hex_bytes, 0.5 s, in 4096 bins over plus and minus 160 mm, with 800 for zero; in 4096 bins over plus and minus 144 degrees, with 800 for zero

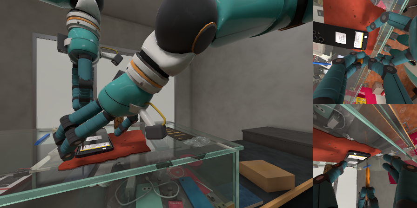R -115 67 209, -64 69 34, -47 0 -88, 85, tips 0 -51 145, 12 51 147, -12 51 147. L -155 0 223, -1 100 -1, 62 0 -79, 0, tips 0 3 144, 12 -7 146, -12 -4 144. Base. Head -22 0. Camera 114, 0 0 100, 100 0 0

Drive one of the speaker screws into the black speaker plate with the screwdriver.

80080080080080080053480080080080080080080080080080C7BE7FE7FF8004DEFFF800800800800800800800800800800800800800800
